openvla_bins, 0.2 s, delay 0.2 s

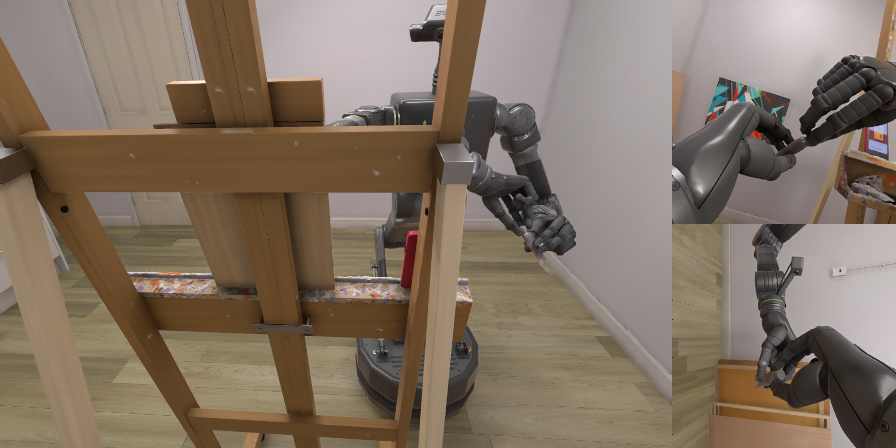R 384 5 692, 51 86 -6, 73 -40 55, 13, tips 15 32 124, 24 59 126, 7 60 126, -10 41 66, -21 39 60. L 415 46 692, -72 50 -48, -41 26 88, 7, tips 15 -35 125, 24 -58 126, 6 -56 125, -10 -43 56, -22 -42 50. Camera 1341, -3 -90 -44

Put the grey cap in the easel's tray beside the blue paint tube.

128 128 128 128 128 128 0 128 126 128 128 128 128 128 127 128 128 128 128 128 128 128 128 128 128 128 128 128 0 128 128 128 128 128 128 128 128 128 128 128 128 128 128 128
